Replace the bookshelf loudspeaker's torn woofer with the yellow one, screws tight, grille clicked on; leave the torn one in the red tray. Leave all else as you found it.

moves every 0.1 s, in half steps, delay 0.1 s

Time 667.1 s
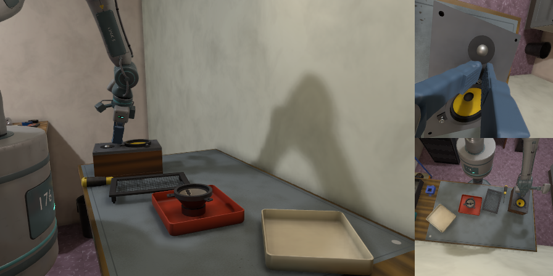C511 R418559537474592530480465591006e415420470

R499500496
hold
hold
R497500499
hold
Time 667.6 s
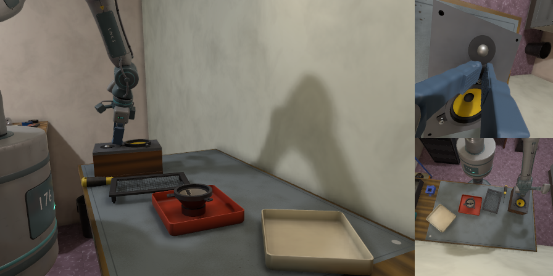C511 R418559537474592530480465591006e415420470

R499500498
hold
R499500496
R497498497
hold
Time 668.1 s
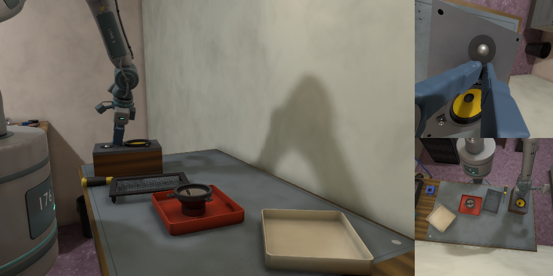C511 R418560537474592530480465591006e415420470

hold
R499498498
hold
hold
R499496496
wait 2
R499496496
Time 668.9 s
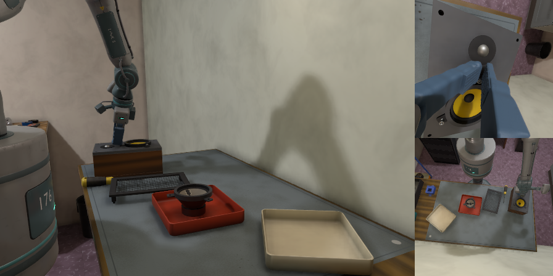C511 R418560537474592530480465591006e415420470

hold
R499496496
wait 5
R499500496
hold
R499500498
hold
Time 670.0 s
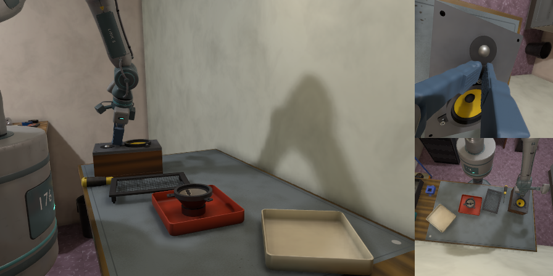C511 R418560536474592530480465591006e415420470

R499498496
hold
hold
R497498499
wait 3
R499496498
hold
R497496499
hold
R497496499
hold
hold
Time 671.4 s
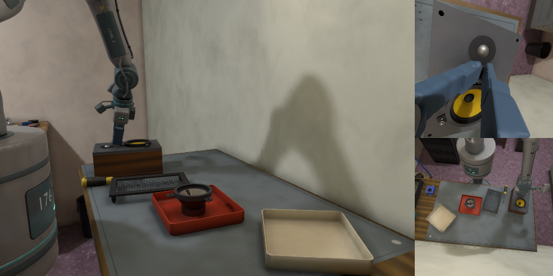C511 R418559537474592530480465591006e415420470

hold
hold
R497498497
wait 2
R499500498
hold
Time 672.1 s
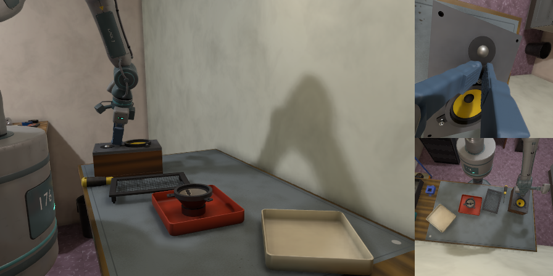C511 R418560537474592530480465591006e415420470

hold
hold
hold
hold
hold
hold
hold
hold
R499498496
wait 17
R499496496
hold
R499496498503500501500
R499496498507502502500
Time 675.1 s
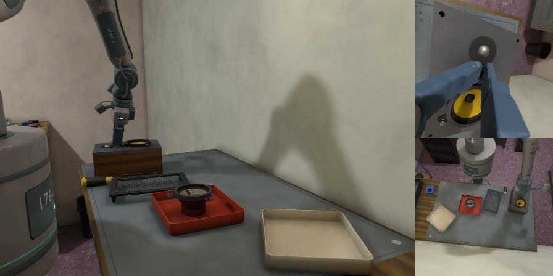C511 R418560536474592530480464591006e415420470

R499496496510502503500
R499496496510502503500
R499496496508502503500
R499496498507502502500
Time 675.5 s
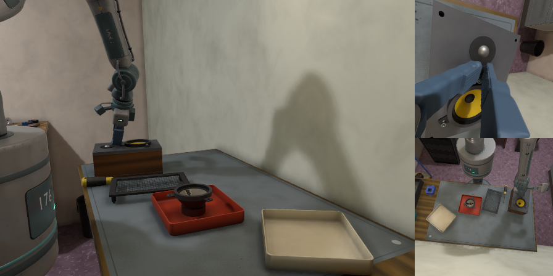C511 R418559536473589536482458589006e416420469

R499496498506500500500
R499498498504500500500
hold
hold
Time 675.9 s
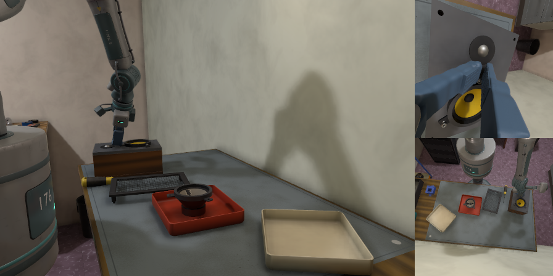C511 R418559536472587540483455588006e417420469

hold
hold
hold
R497498497
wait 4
R497500497
hold
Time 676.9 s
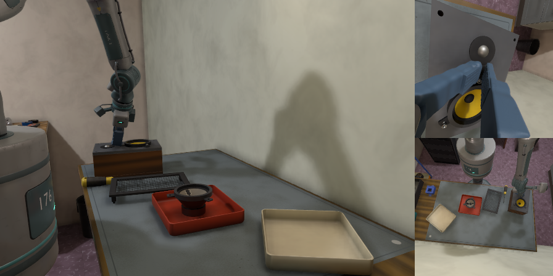C511 R418559536472587540483455588006e417420469

R499500498
R499498498
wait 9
R499496498
hold
hold
R501498497
hold
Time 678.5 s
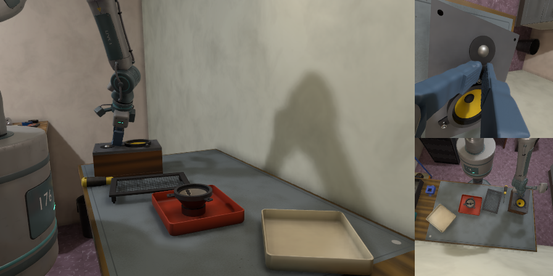C511 R418560536472587540483455588006e417420469

hold
hold
hold
hold
hold
hold
hold
R499498498
hold
hold
hold
hold
R499498498
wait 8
R499498496
hold
R497496497
hold
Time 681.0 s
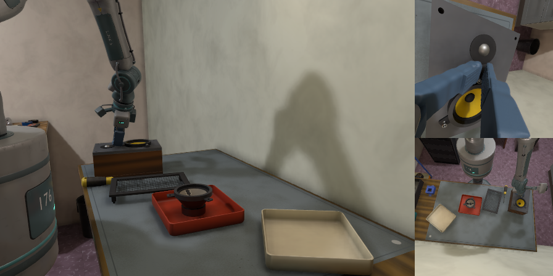C511 R418560536472587540483455588006e418420469

hold
R497498497
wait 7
R497496497
hold
R497498497
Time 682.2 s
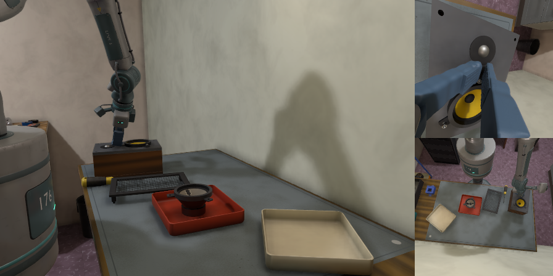C511 R418560536472587540483455588006e417420469

hold
hold
R497498499
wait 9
R499498498
hold
R501498497
hold
hold
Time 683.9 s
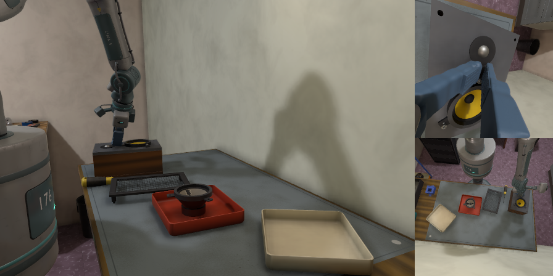C511 R418560536472587540483455588006e417420469

hold
R499498498
hold
hold
R497500499
hold
R499498496
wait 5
R497498499
hold
hold
hold
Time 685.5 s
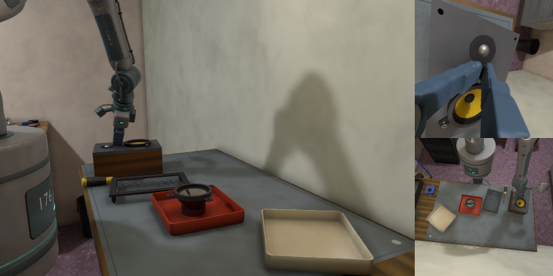C511 R418560536472587540483455588006e417420469

R497498499
hold
hold
hold
hold
hold
hold
hold
R497498499
hold
hold
hold
hold
hold
hold
hold
hold
R499498496
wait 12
R499498496
hold
hold
hold
hold
R497498497500500500506
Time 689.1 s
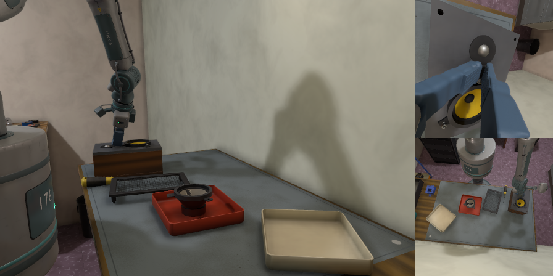C511 R418560536472587540483455588006e417420469

hold
hold
R499498496
hold
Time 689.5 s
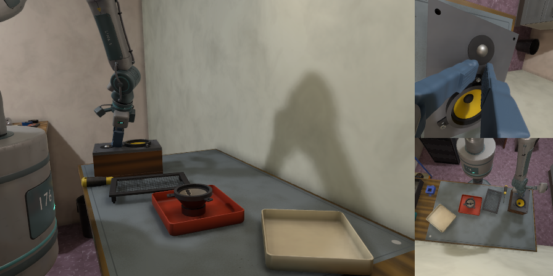C511 R418560536472587540483454587011e417420469

hold
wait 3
R499496498
R499494498
R499492498
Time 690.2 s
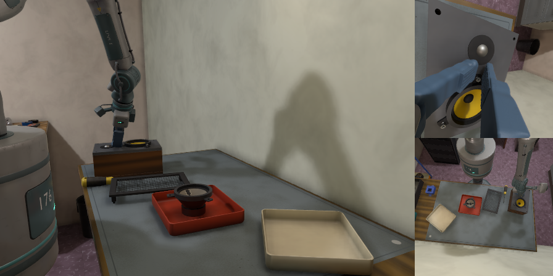C511 R418560536472587540483455588012e417420469

R499490496
R497486497
R497484499
R499484498
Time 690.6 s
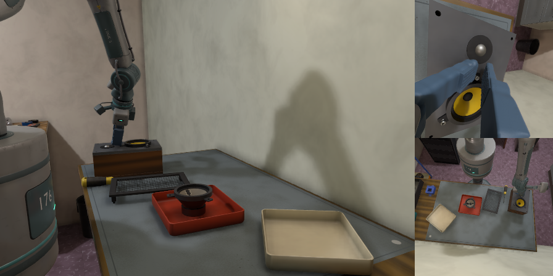C511 R418558536472587540483455588012e417419468

hold
hold
hold
hold
R499490496500500500522
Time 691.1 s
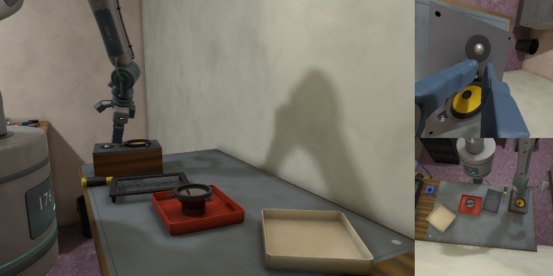C511 R418556536472587540483455588012e417418467

R500484494
R503480490
R505480485
R506482483
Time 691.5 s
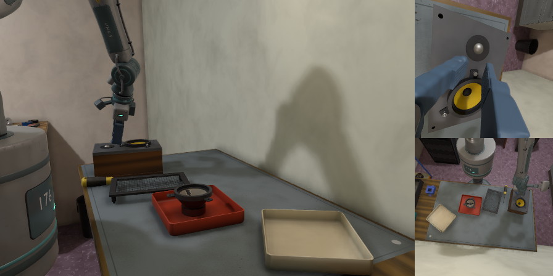C511 R418554536472587540483455588028e416416466

R507486484
R504490490
hold
hold
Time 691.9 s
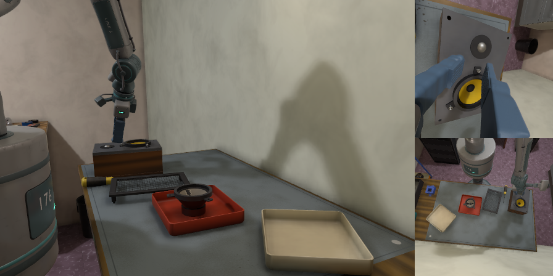C511 R420551533472587540483455588034e417413463

hold
R491486484497504488516
R483474468497506475500
R473468455496506463500
R471472449495506455500
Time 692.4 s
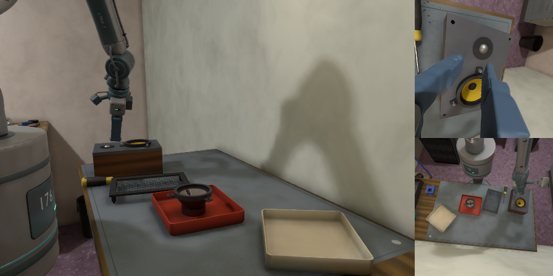C511 R418549530481590539482458589042e412409460

R470478445493502451500
R470488441493500449500
R470502441494500447500
R470514445495500448500
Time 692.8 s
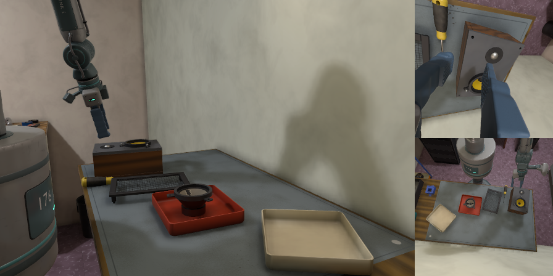C511 R413544520510593536472468590050e395400454

R472528451492502454500
R476542456490506459500
R480554461490508465500
R485560467490508470500
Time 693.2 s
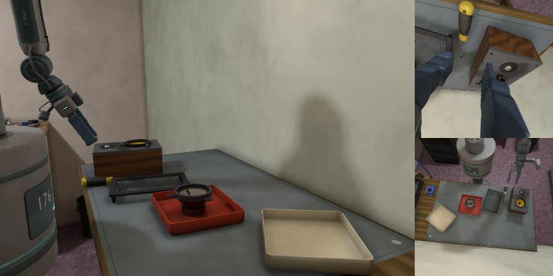C511 R407549510543585531464484592050e378406462

R490556474490506476500
R492546480493504483500
R496526489496502491500
R498508494
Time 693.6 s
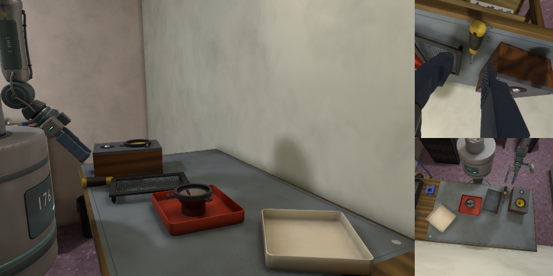C511 R404562504561576523467498594050e366421474

hold
hold
hold
hold
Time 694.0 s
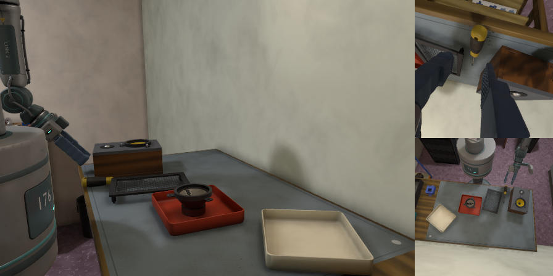C511 R403564503564574522468500595050e365423475

hold
R502498499
R503498501
hold
R499498498
hold
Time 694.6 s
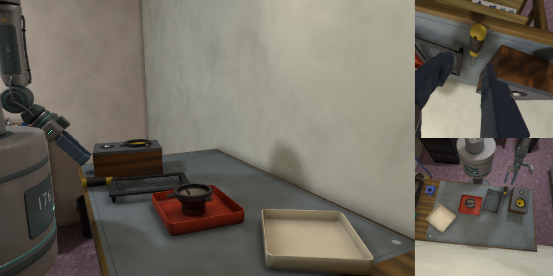C511 R404564503563574522467500595050e365423475

R499500498501500497500
R504502499506500487500
R506506500509500475500
R508510499513500463500
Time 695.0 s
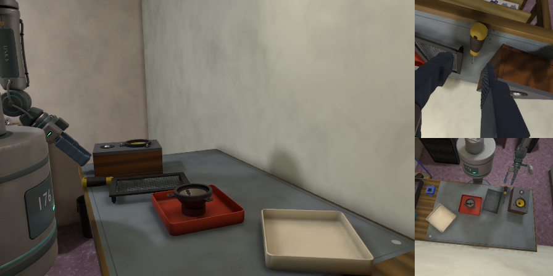C511 R404565503568569523468500595050e363425476

R510512498516500453500
R510512498518500448500
R510512498520498447500
R510514498517498450500
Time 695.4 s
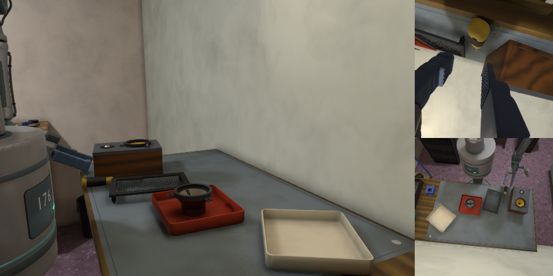C511 R406567503585544529468500595050e350445484

R507518497515498455500
R507524497511498468500
R506528498509500479500
R506528498504500490500
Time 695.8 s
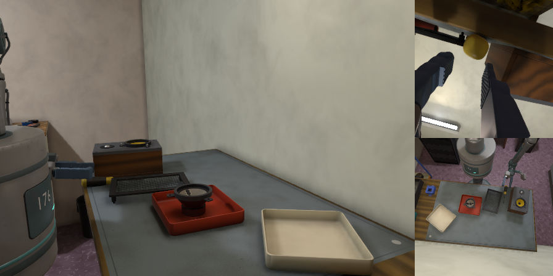C511 R408573503594509532467500595050e343471488

R505528496
R504522494
R502518495500500500500
R502512495
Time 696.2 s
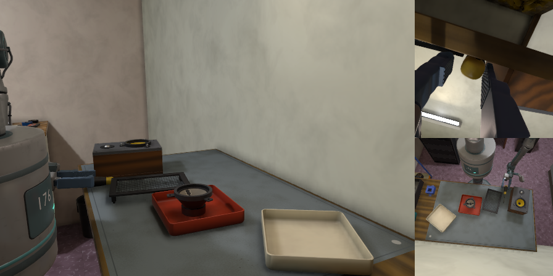C511 R409579503594506532468500595050e343481489

R502506495
hold
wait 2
R500498500500500500460
R500498500500500500460
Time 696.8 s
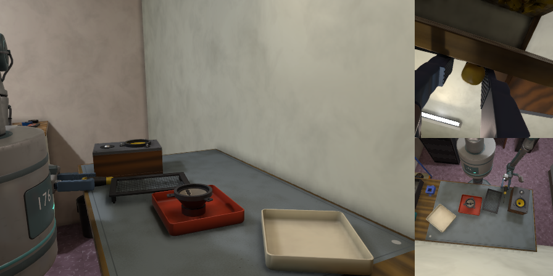C511 R409580502594506532468500595050e343483489

R501498497500500500460
R501498497500500500462
hold
hold
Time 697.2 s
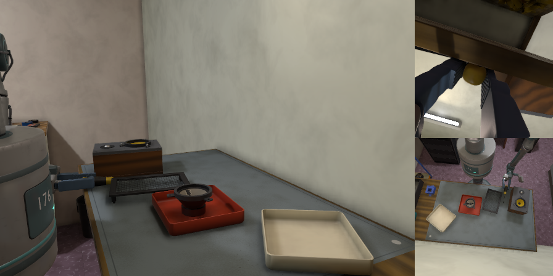C511 R409580502594506532468500595030e343483489

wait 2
R501492497
R501484497
R499472498
R500458500
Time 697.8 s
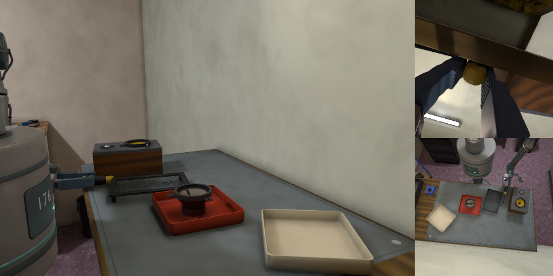C511 R409579502594506532468500595030e343481489

R500448500
R501444497
R501448497
R499456498
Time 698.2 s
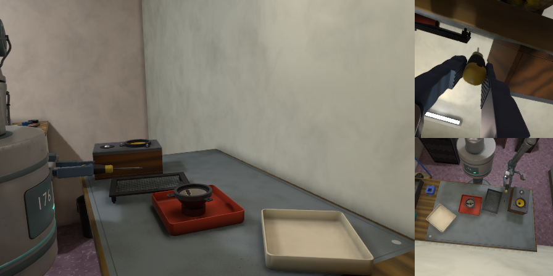C511 R409569502594507532467500595030e344471488

R500470500501500497500
hold
R501496497
hold
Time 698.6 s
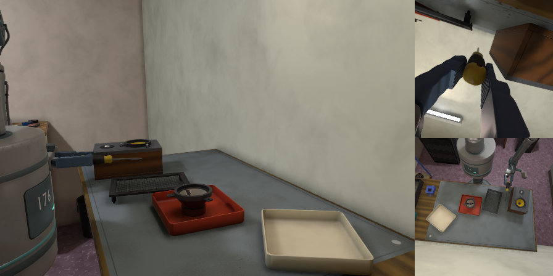C511 R409563502594506533467500595030e344465487

hold
hold
R503478503488494507500
R506456509475488514500
R508436510469482519500
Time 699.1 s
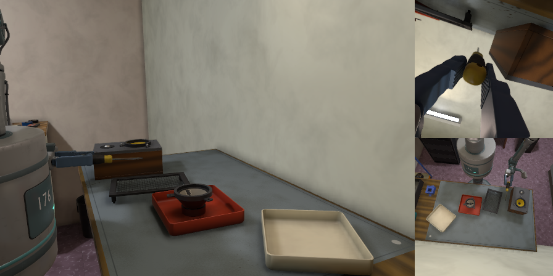C511 R409561503594508534465503594030e345462487

R509424512463478521500
R510412515461472522500
R511408517464468523500
R510416515465464520500
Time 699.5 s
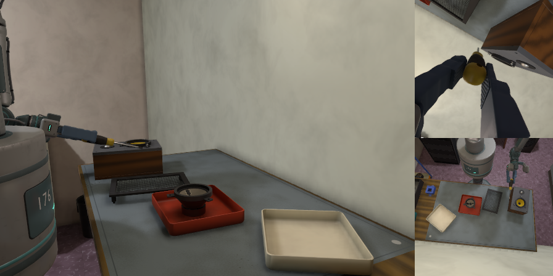C511 R410548505585530543451519585030e356430478

R509428516465462516500
R507442519467458509500
R507452519467454504500
R509462518468450500500
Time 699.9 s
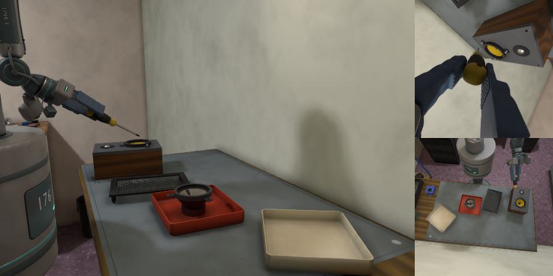C511 R413530510563555555423532556030e375402456

R509466516469450497500
R508468514471450492500
R508468514472448490500
R510466515472448490500
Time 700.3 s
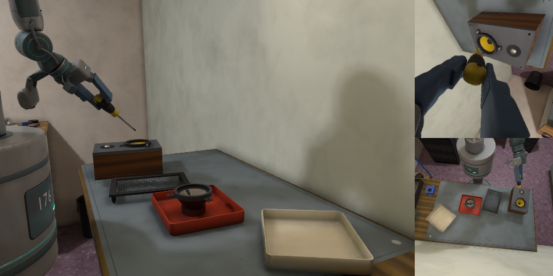C511 R415523513542568560411543514030e386391439

R512464515472448490500
R513462516475448491500
R513464516475446491500
R511468517476446493500
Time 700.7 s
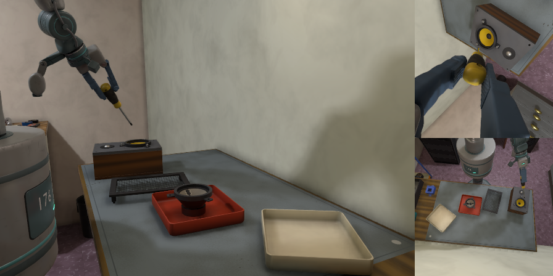C511 R418515517523578558418548468030e392387427

R509472518478446494500
R510476515483444494500
R508476514485442495500
R507478512486442493500
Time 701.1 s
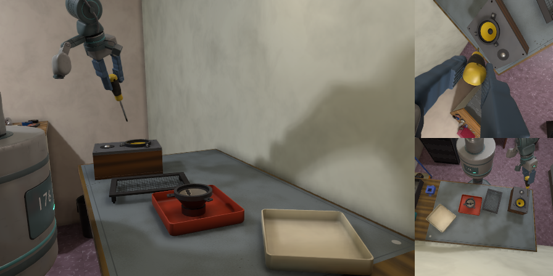C511 R420510521507586550439543434030e396387426

R506480510489442487500
R505484507490442485500
R504484505489442483500
R506486504486444482500
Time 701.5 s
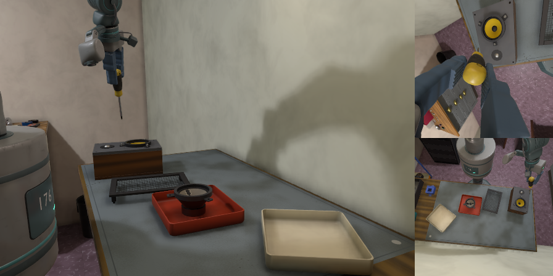C511 R422506524492592539483537409030e399388430

R506488504486444482500
R506488504487444484500
R508490503485444484500
R508490503484446483500
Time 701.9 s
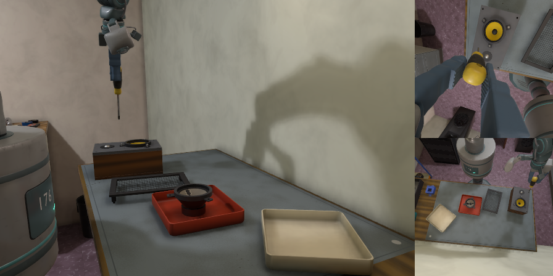C511 R424503525490597524529526408030e401391435

R508492503483446483500
R506500504483450485500
R507514502487458488500
R504530500490470491500
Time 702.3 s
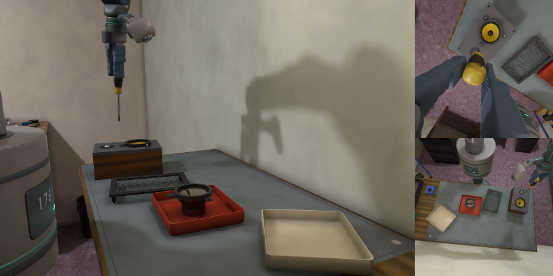C511 R426503526496600507566508425030e401394442

R502540499493480494500
R499546498496488495500
R499548496
R499538496
